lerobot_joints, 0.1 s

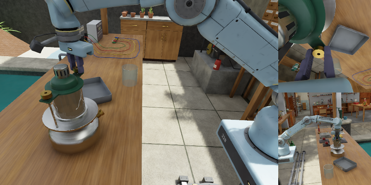R joints 5 53 -17 50 -14 94 73, 718 -133 236, 1 0 -100, 87 -49 1, 25. Torso joints 577. Base. Camera 504 343 460, -1 -84 -55, -100 -2 5
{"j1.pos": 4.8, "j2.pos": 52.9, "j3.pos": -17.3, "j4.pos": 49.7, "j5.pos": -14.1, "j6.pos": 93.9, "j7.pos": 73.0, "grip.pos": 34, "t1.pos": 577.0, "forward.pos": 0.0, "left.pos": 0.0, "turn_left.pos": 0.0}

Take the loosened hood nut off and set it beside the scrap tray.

{"j1.pos": 7.0, "j2.pos": 52.4, "j3.pos": -10.3, "j4.pos": 49.7, "j5.pos": -19.7, "j6.pos": 93.0, "j7.pos": 48.7, "grip.pos": 21, "t1.pos": 577.3, "forward.pos": 0.0, "left.pos": -0.1, "turn_left.pos": 0.0}
